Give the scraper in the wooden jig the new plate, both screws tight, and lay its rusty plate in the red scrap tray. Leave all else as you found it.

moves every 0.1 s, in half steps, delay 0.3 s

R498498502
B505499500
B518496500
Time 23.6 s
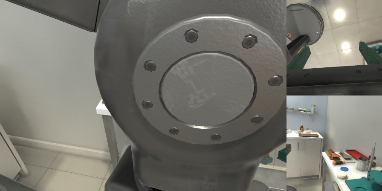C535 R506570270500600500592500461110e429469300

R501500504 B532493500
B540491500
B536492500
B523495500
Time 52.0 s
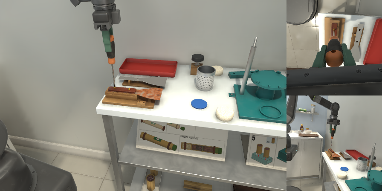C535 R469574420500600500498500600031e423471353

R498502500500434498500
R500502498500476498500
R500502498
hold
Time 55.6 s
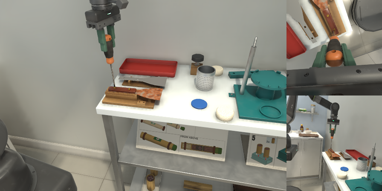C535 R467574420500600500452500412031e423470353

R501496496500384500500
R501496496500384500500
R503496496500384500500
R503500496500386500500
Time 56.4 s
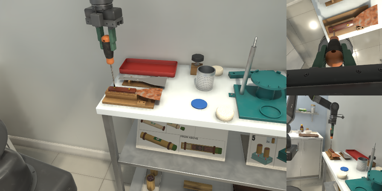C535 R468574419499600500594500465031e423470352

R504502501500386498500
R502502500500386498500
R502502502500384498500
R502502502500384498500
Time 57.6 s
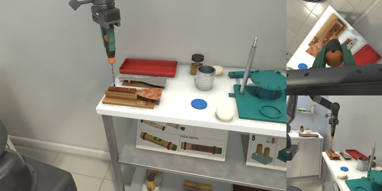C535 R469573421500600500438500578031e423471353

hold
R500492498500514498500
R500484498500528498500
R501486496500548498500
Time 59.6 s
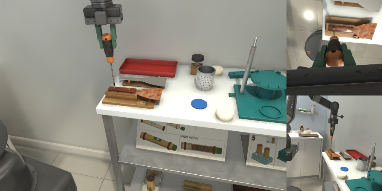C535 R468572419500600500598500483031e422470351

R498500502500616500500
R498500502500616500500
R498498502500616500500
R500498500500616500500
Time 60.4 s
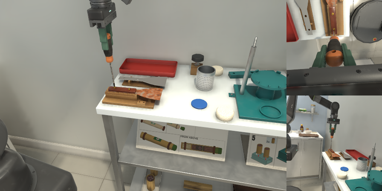C535 R467572420500600500466499406031e422470352

R499502496500410500500
R499502496500388500500
R499500494500384500500
R501498494500382500500
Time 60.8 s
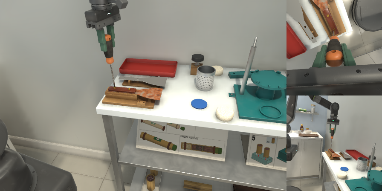C535 R467573420500600500452500412031e422470352

R501496496500382500500
R501496496498384500500
R501496496500386498500
R503500496500386500500
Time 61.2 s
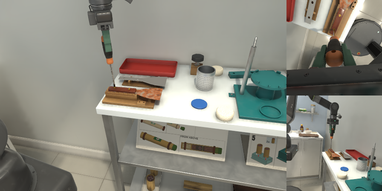C535 R467573420500600501534501406031e422470352

R503502496500386500500
R502502498500386498500
R502502498500386498500
R504502499500384498500
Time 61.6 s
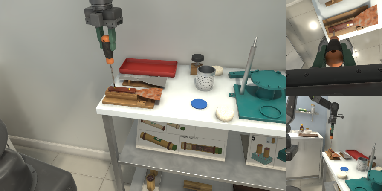C535 R468573419500600500594500465031e422470352

R504502501500384500500
R502502500498386498500
R502502502500386498500
R502502500500384498500
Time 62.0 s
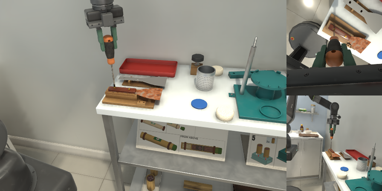C535 R468573419500600500587500549031e423470352

R502502502500384498500
R500502502500386498500
R500502502500386498500
R498502502500384498500
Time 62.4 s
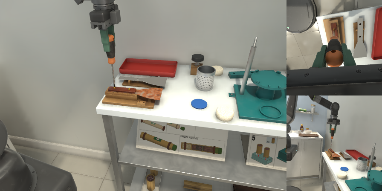C535 R469573420499600500509500600031e423471353

R498502500500392498500
R498502500500432498500
hold
hold
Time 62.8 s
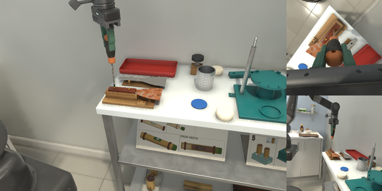C535 R469573421500600500438500578031e423471353

hold
R502492498500512500500
R502484498500528500500
R501486496500550498500
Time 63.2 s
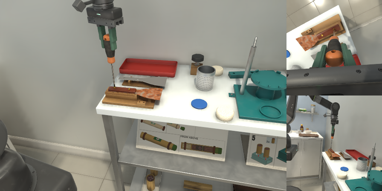C535 R468573421500600500417500556031e423471353

R499494496500570498500
R499498496500592500500
R501498496502608500500
R501498496502614500500
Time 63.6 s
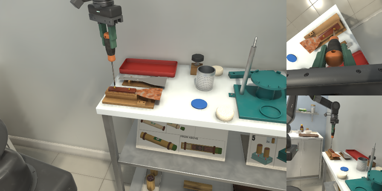C535 R469571421500600500431500572031e423470352

R499500494500614500500
R497500493500616500500
R497500495500616500500
R497498495500616500500
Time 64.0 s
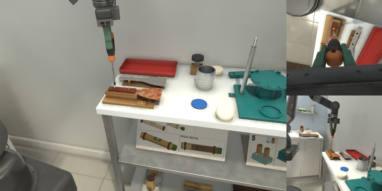C535 R469571420500600500500500600031e423470352

R497498495500616500500
R496498497500616500500
R496500497500616502500
R496500499500616502500
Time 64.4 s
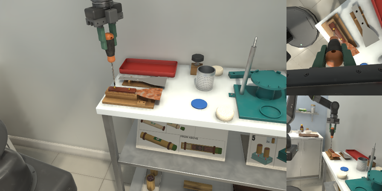C535 R469572419500600500577500564031e422470351

R496500499500616500500
R494498499500614500500
R496498499500614500500
R498500502500616500500
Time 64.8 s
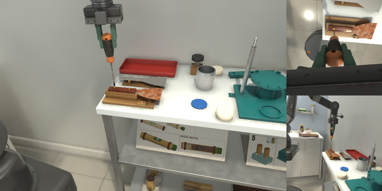C535 R468572419500600500598500483031e422470351

R498500502500616500500
R498498502500616500500
R498498502500616500500
R500500502500616500500
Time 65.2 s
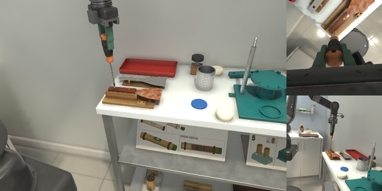C535 R467572420500600500550500414031e422470351

R500500500500608498500
R500504500500568498500
R498510498502516500500
R498508498500456500500
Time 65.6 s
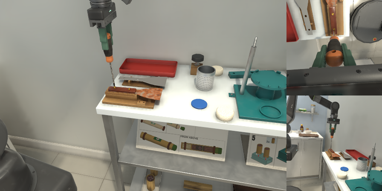C535 R467572420499600500466499406031e422470352

R499502496500410500500
R499502496500388500500
R499500494500384500500
R501498496500384500500
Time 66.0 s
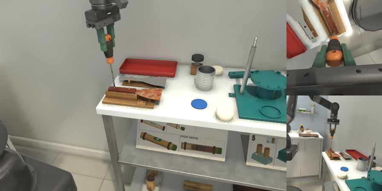C535 R467573420500600500452500412031e422470352

R501496496500384500500
R501496496500384500500
R501496494500386498500
R503500496500386498500
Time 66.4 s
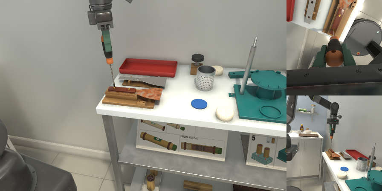C535 R467573420500600500534500406031e422470352

R502502498500386500500
R504502499500386500500
R504500499500384500500
R502500498500384500500
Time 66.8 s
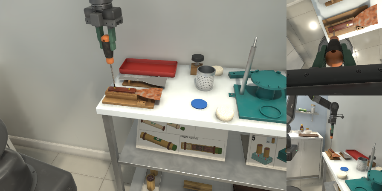C535 R468573419500600500594500465031e422470351

R502500500500386498500
R502500500500386498500
R502500500500384498500
R500500502500384500500
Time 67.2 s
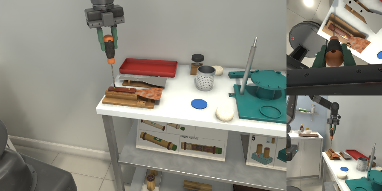C535 R469573419499600500587501549031e423470352

R500500502500386500500
R500500502500386498500
R498500502500384498500
R498500502500384500500
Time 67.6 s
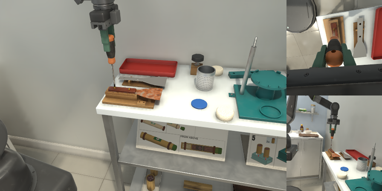C535 R469573420500600500519500598031e423471353

R498500500500394500500
R498500500500434500500
R498500498500476500500
R500500498
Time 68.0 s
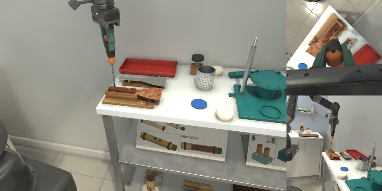C535 R469573421500600500438500578031e423471353

hold
R500498498500502500500
R500492498500512498500
R500484498500524498500
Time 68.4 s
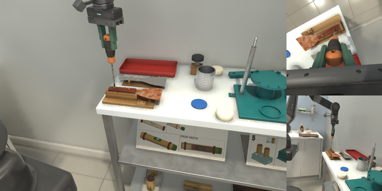C535 R468573421500600500417500556031e423471353

R500484498500530500500
R503492496500538500500
R505496495500558500500
R505496495500578500500
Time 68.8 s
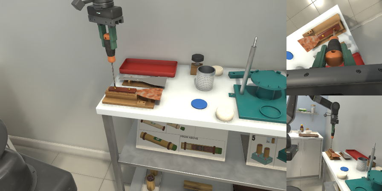C535 R469572421500600500423500564031e423470352

R507496495500594500500
R509496494500604498500
R510496492500608498500
R507494493500608500500
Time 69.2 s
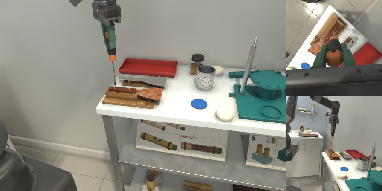C535 R470571420500600500456500590031e423470352

R507496495500610500500
R509498496500610500500
R509500496500610500500
R507500495500610500500
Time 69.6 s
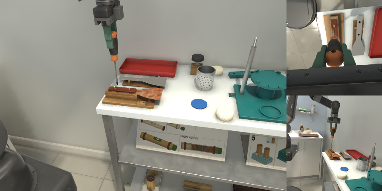C535 R472570419500600500534500594031e424470352

R507500497500610500500
R507500497500610500500
R507500497500610500500
R507500497500610500500
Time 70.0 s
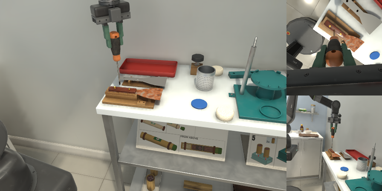C535 R474570418500600500592500538031e424470352

R509500498500608500500
R509500498500608500500
R507500497500610500500
R507500497500610498500
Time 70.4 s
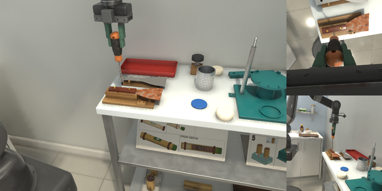C535 R476571418500600500591500458031e425471352

R507500497500610498500
R507500497502610500500
R507500497502610500500
R507500497500610500500
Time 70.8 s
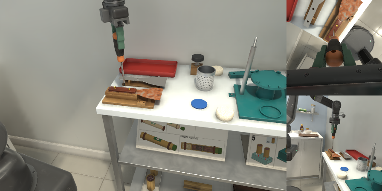C535 R478571418500600500531500405031e426471353

R509500498500610500500
R509500498500610500500
R507500495500610500500
R507500497500608500500
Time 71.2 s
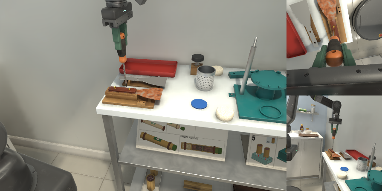C535 R479572418500600500442500419031e427472354

R505500497500598500500
R505500497500584500500
R503498496500564498500
R502498498500544498500
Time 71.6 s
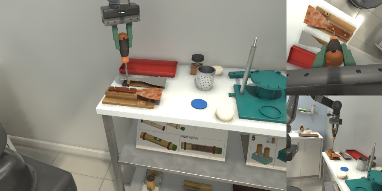C535 R481572418500600500403500477031e428472354

R500498498500522500500
hold
hold
hold
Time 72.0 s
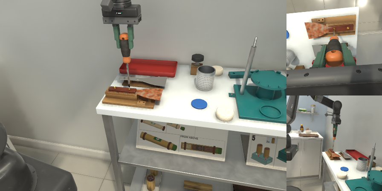C535 R482572417500600500404500529031e429472354

R498504498
R498510498
R498510498
R498508498500494500500
R496504497500454500500
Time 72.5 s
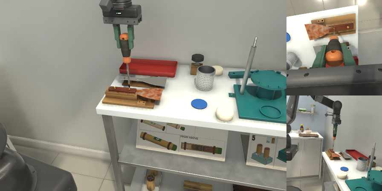C535 R482573417500600500404500529031e429472354

R494502497500412500500
R494502497500392500500
R494502497500388500500
R494502497498386500500
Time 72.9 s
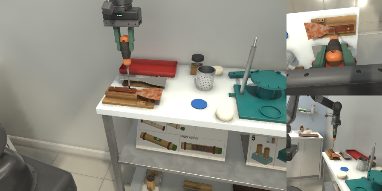C535 R482574417500600500401500516031e429472355

R496502497498386500500
R497502495498388502500
R497502495500388502500
R497502495500388500500
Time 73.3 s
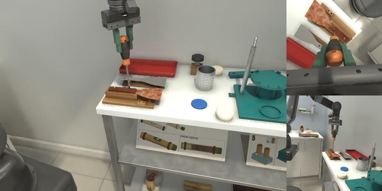C535 R481574417501600500421501439031e428472354

R497502495498388500500
R499502496498386500500
R499502494500386502500
R501502494500388502500
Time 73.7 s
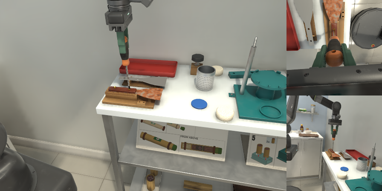C535 R481574416500600501492501400031e428472354

R501502496498388500500
R501502496498388500500
R501502496498388500500
R501502496500388500500
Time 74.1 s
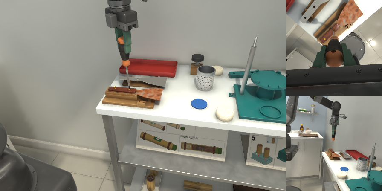C535 R482574416500600501576500435031e428472354

R500502498498388500500
R502502498498388500500
R502502498498388500500
R502502498500388500500
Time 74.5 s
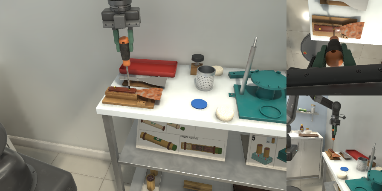C535 R482574416500600501600500503031e428472353

R500502500500388500500
R500502502498388500500
R500502502498388500500
R500502500500388500500
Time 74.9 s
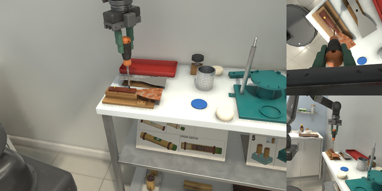C535 R483574416500600501564500576031e429472354

R498502500500388500500
R498502502500388500500
R498502502500396500500
R498502500500434500500
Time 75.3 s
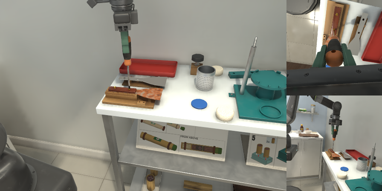C535 R483574417500600500486500599031e429472355

R498502498500476500500
hold
hold
R498502498500512500500
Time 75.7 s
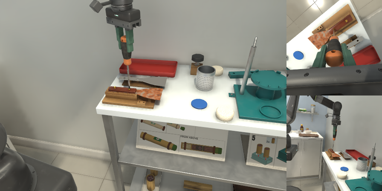C535 R483574417500600500426500567031e429472355

R498502498500522500500
R498492498500516500500
R498484498500512500500
R498484498500534500500
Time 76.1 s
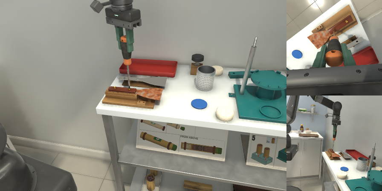C535 R483574417500600500427500569031e429472355

R501494496500564500500
R501498496500592500500
R499498496500608500500
R499498494500614500500
